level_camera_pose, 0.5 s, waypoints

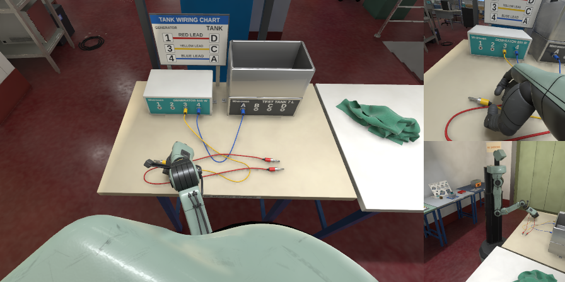R -164 705 402, -47 88 13, 27 0 96, 13, tips 22 34 128, 23 79 130, 8 52 89, -13 49 80. Base. Head 39 55. Camera 741, 0 81 58, 100 0 0
R459676350453588513527500596013t500500500i500500500m500500500r500500500 B500500500 E500500

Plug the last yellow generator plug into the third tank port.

R448682355453587510522501598014m500500499r500500499 B500500501
